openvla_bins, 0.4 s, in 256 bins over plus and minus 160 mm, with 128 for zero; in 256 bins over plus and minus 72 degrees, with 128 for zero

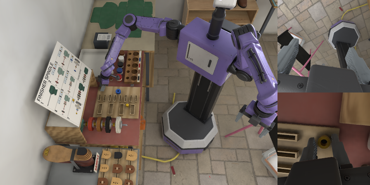R -266 -36 1656, -30 60 74, -20 -80 57, 31. L 451 135 929, 4 57 82, -73 -55 42, 94. Camera 1347, -4 -57 -82

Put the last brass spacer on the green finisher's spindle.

128 128 128 128 128 128 28 128 128 128 128 128 128 255
